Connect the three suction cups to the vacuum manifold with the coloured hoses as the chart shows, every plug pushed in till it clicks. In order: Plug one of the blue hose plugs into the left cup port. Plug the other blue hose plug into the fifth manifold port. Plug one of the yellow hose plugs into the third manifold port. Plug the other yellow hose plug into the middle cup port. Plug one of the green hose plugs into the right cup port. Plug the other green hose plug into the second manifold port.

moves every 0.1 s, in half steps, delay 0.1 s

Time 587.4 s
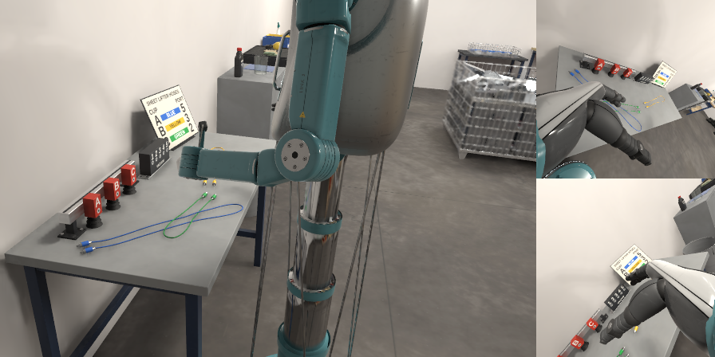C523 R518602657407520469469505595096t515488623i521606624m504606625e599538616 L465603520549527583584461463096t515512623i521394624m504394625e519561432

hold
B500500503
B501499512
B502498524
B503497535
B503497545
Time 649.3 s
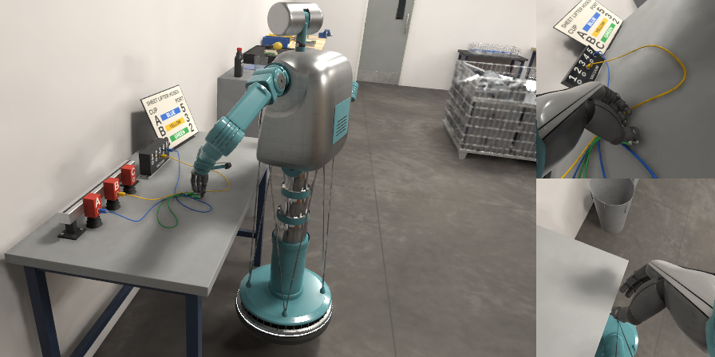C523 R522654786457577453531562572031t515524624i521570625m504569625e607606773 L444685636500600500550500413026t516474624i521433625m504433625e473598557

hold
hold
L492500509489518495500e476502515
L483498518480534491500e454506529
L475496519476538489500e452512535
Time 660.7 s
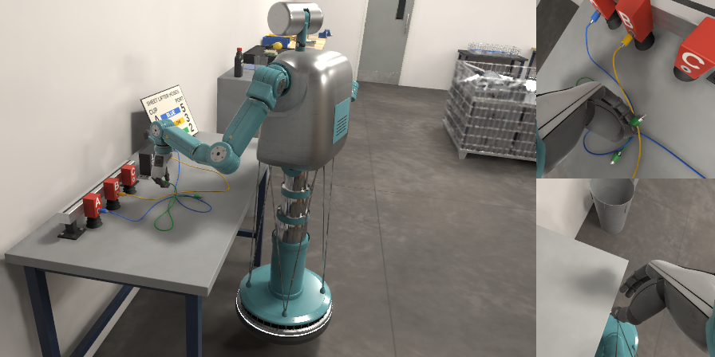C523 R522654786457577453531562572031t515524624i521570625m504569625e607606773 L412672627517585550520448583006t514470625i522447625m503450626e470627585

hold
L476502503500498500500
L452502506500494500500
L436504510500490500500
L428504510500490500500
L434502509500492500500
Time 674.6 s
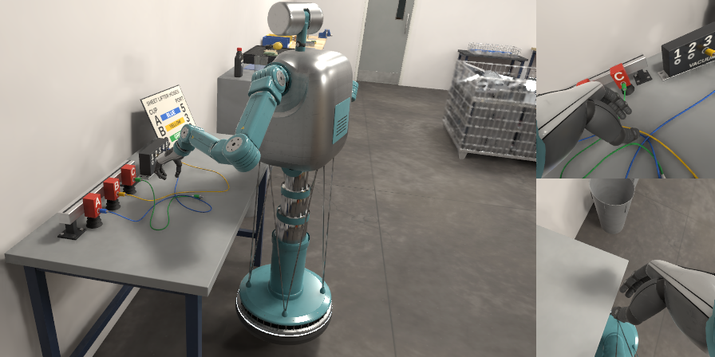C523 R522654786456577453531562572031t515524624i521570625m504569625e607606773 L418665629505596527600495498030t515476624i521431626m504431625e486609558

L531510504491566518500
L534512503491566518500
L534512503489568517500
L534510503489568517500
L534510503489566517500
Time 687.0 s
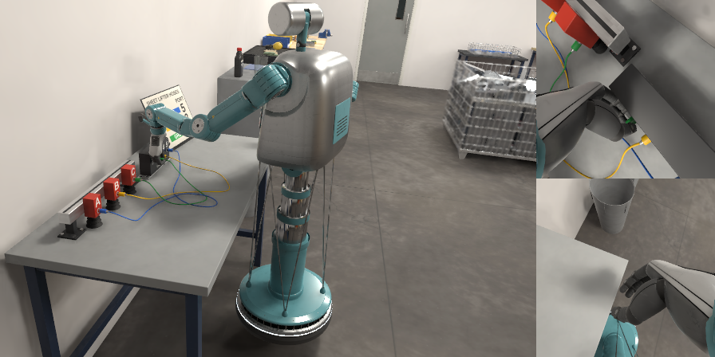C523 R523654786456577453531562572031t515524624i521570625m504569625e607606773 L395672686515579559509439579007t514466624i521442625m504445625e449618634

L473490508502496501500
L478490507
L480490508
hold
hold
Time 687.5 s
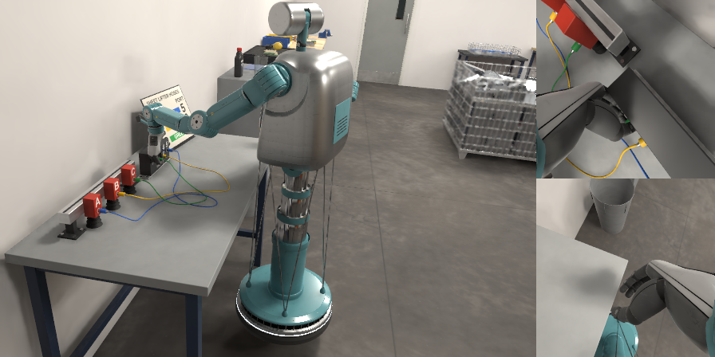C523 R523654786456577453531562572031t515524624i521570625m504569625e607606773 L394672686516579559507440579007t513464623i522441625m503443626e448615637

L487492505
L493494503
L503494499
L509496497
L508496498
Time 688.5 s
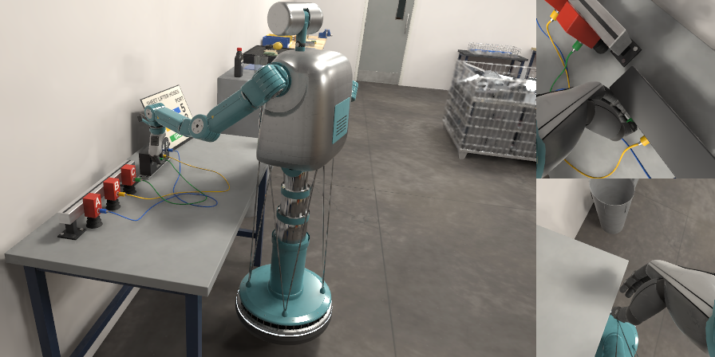C523 R522654786457577453531562572031t515524624i521570625m504569625e607606773 L395672686514579560508439579007t516465624i521441625m504445626e449618634

L499492494t499520501i500481500m500482500
L501472481t500522501i500480500m500479500
L510458471502502501500t500515501i500488500
L539464474504512508500t500505500
L574482483509522516500
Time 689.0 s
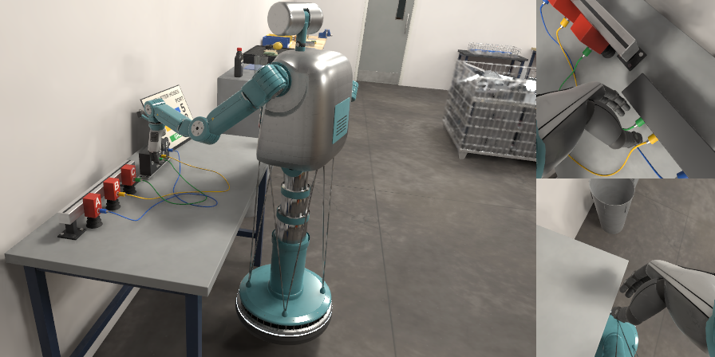C523 R522654786457577453531562572031t515524624i521570625m504569625e607606773 L396665682514579560510438578049t515486625i521421625m504421625e449619630

L591498494510526517500
L589508500510526517500
L574512504510524514500
L555512504508518510500
L531508504504510505500
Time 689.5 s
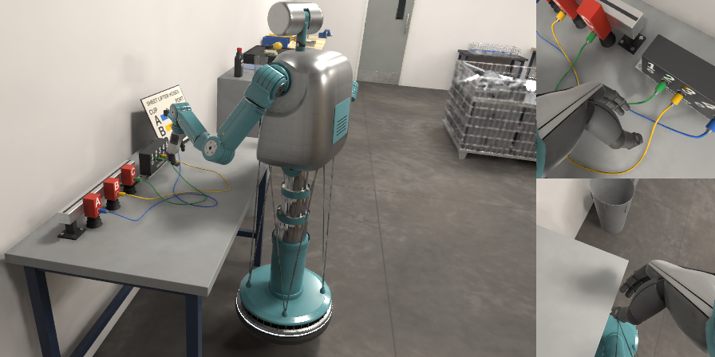C523 R522654786457577453531562572031t515524624i521570625m504569625e607606773 L417666681515576564535436568050t515486625i521421625m504420625e463632615

hold
L502500501
hold
hold
hold
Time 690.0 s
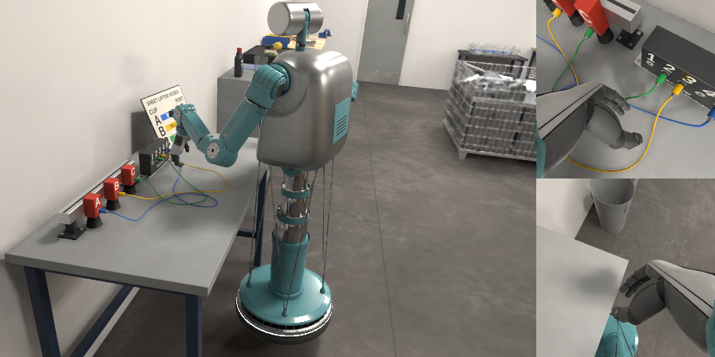C523 R522654786457577453531562572031t515524624i521570625m504569625e607606773 L420666682516575564538436566050t515486625i521421625m504420625e466633613

hold
hold
hold
hold
hold
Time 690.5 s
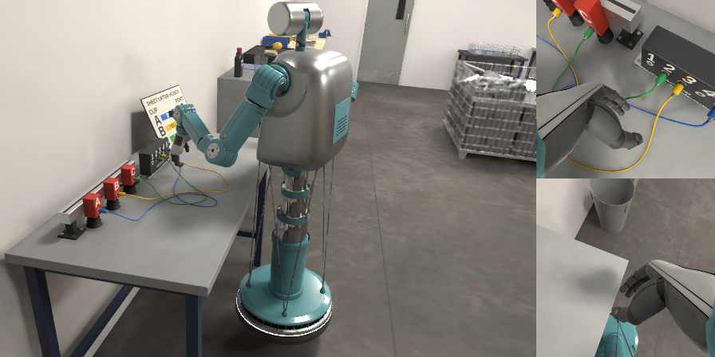C523 R522654786457577453531562572031t515524624i521570625m504569625e607606773 L420666682516575564538435566050t515486625i521421625m504420625e466633613

done
